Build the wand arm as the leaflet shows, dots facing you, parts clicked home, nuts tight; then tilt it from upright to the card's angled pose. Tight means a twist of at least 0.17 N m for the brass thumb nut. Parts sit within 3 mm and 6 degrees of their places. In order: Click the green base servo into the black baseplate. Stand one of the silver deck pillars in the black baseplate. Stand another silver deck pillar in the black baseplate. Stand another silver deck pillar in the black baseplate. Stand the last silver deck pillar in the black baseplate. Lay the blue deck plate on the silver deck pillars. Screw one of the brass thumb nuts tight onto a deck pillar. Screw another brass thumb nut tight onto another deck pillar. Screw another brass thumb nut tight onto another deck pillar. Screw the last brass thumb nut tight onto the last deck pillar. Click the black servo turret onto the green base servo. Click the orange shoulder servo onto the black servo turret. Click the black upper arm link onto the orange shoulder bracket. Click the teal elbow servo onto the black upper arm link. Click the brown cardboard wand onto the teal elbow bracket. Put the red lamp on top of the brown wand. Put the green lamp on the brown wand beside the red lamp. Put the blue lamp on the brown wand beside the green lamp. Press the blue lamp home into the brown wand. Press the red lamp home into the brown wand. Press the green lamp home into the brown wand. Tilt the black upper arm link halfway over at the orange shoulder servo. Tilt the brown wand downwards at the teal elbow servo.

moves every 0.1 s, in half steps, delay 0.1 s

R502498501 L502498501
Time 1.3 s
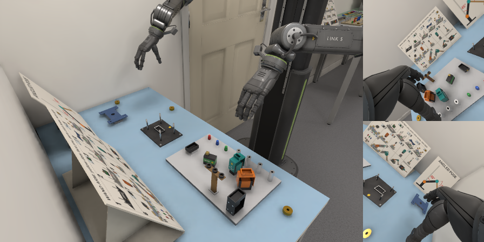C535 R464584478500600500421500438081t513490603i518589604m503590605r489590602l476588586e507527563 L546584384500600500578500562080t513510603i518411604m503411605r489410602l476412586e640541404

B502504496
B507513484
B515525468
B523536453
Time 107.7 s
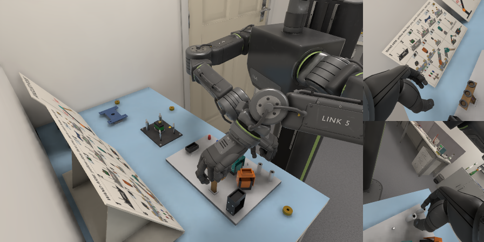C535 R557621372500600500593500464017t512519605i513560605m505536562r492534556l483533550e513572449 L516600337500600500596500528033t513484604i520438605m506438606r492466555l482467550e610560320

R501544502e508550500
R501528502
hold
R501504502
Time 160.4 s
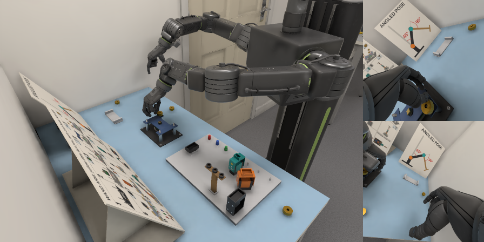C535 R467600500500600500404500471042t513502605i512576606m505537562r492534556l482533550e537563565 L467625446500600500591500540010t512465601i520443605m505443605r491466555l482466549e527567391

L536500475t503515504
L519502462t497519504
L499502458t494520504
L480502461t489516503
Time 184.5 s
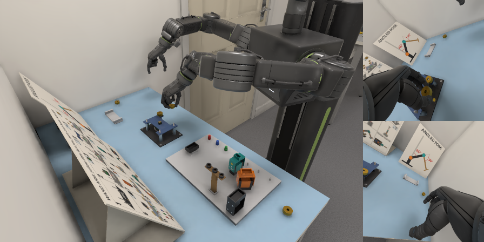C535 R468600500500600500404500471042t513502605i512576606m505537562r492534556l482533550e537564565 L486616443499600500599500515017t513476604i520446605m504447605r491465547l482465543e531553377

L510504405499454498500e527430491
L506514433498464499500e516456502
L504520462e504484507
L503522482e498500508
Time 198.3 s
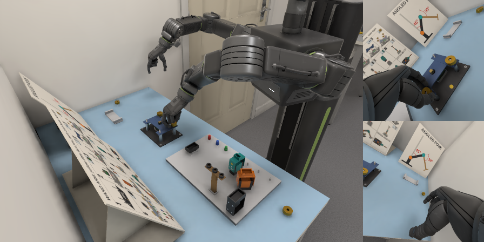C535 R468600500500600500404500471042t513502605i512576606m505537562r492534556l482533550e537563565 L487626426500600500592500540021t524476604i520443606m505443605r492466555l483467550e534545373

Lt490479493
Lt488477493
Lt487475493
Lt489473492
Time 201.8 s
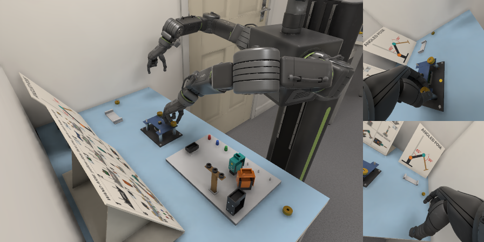C535 R467600500500600500404500471042t513502605i512576606m505537562r492534556l482533550e537563565 L489625428500600500597500477011t517470603i520448605m504443605r492466548l482466544e539547360

L502498492500552500500i498508497m499516494
L502498492500552500500
L503498490500552500500t493486494r500499499
L501498490500552500500t494482492i498510496m500518492e507496491
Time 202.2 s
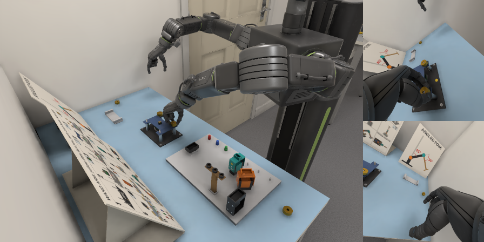C535 R467600500500600500404500471042t513502605i512576606m505537562r492534556l482533550e537563565 L489625428500600500586500450012t515471604i520449605m505443606r491465547l482465543e541545357

L501498490502552501500t494480491i498511496m500519491e503512488
L498498491501554502500t494479490i498512495m500520490r500499500
L498498491501554502500t494478489m500521490
L498498491501554502500
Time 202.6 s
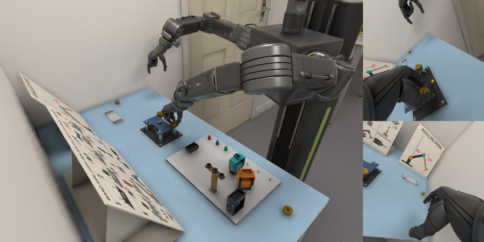C535 R468600500500600500404500471042t513502605i512576606m505537562r492534556l482533550e537563565 L489625427501600500568500427011t516470603i520449605m504443605r492464547l482465543e542546356

L498498491502552501500t493478489
L498498491502552501500t492478489i497511496m498520491
L496498491500554500500t491479490i497510496m498518492
L496498491500552500500t490480491m499519492
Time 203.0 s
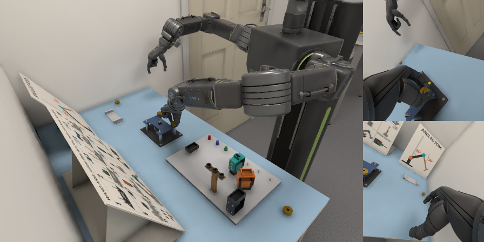C535 R468600500500600500404500471042t513502605i512576606m505537562r492534556l482533550e537563565 L489625427500600501544500410011t517470603i521450604m506443605r492464547l482465543e542556351

L496496493502538501500t490482491m500519491
Lt489482491m499518491
Lt488483492i499510497m499518492
Lt488482491i499511496m501518491
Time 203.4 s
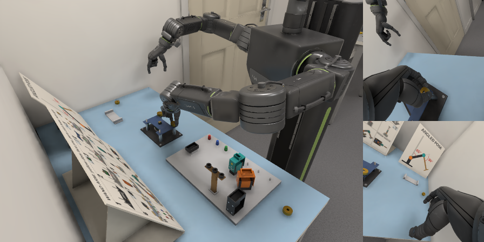C535 R468600500500600500404500471042t513502605i512576606m505537562r492534556l482533550e537563565 L489625427501600501523501403011t517470603i520449604m503444605r492464547l482465543e541564351

Lt488481490m502519490
hold
L493498496t494491497i499504499m501511496
L490496499t501500500i500498501m495502500
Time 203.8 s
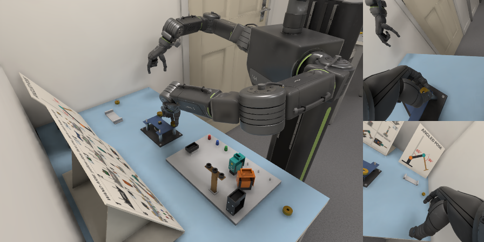C535 R468600500500600500404500471042t513502605i512576606m505537562r492534556l482533550e537563565 L489625427501600501522501402008t516469603i520452604m509444605r492464547l482465543e541565351

L487496501t501501500i500497500m494499500
Lt499501500i500497500m497499500
L492498500498480501500t498501500i500497500m499498500e498472506
L496498501498444501500t496502500i499499500m498497500e504432507
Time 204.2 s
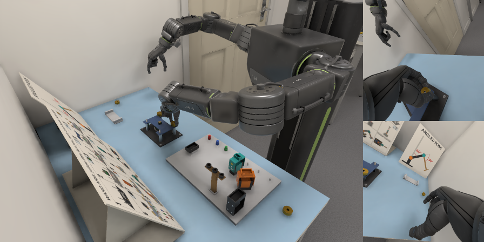C535 R468600500500600500404500471042t513502605i512576606m505537562r492534556l482533550e537563565 L488625427501600501522501402014t521472604i521448604m504443605r492464547l482465543e541565352

L498498501498416501500t495502500i499498500
L502498501500406500500t495501499i499498500m499500500e506374539
L506496500502408501500t495499499m500501500e503412534
L506498500502404499500i500500499e497472518
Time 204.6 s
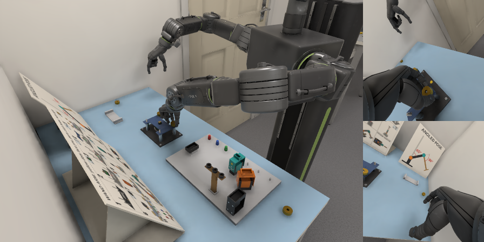C535 R467600500500600500404500471042t513502605i512576606m505537562r492534556l482533550e537564565 L487626427500600499555499417023t518478604i520445605m502440605r492464547l482465543e541551355

L504496501502396501500t498497499i500501500
L500496500501386502500t501498499
L498494499501384504500t502499500
L499494498501410504500t503499500e475514537
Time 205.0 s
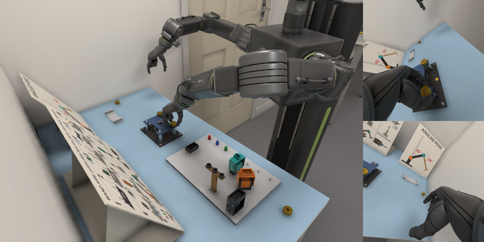C535 R467600500500600500404500471042t513502605i512576606m505537562r492534556l482533550e537563565 L488626427502600500591498458021t514476603i521444605m502441605r492464547l482465543e540548357

L499496496499446504500
L502498494499476502500t502498500
Lt502497500
Lt501496500
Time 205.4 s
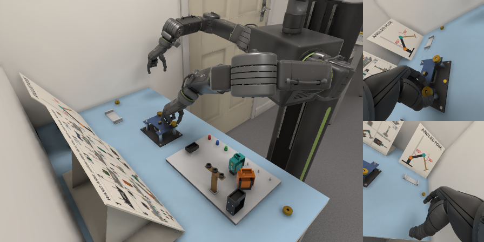C535 R468600500500600500404500471042t513502605i512576606m505537562r492534556l482533550e537564565 L488625427500600500600500496022t516477604i520445605m502441605r492464547l482465543e538549361

Lt501496499
Li500501499
hold
Lt496502501i499499501m503504500r500502509l500502507
L500500500t495503501i499498501
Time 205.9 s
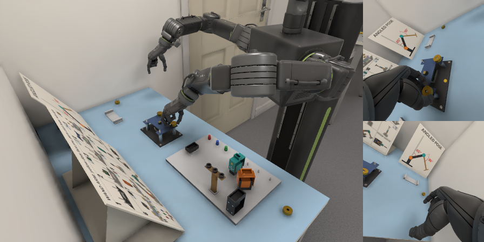C535 R468600500500600500404500471042t513502605i512576606m505537562r492534556l482533550e537564565 L488625427500600500600500497021t517476604i521444604m502441605r492464547l482465543e538550361

Li499498501m502504500
L500500500t498497499i500502499r500500502
L502498499500506500500t502478493i499512497m500509496r500500499l501500499
L504498499500522500500t504463483i498519493m499516492r500500497l501500498
